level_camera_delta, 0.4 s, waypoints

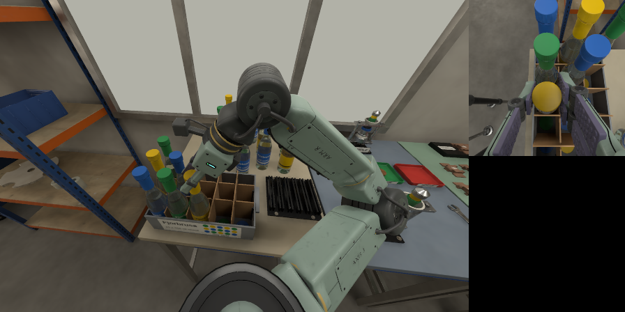R -102 284 231, -57 82 7, 11 0 99, 29. Base. Head 6 42. Camera 508, 0 67 74, 100 0 0

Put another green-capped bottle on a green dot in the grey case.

R500500500500500500516 B500500500 E500500
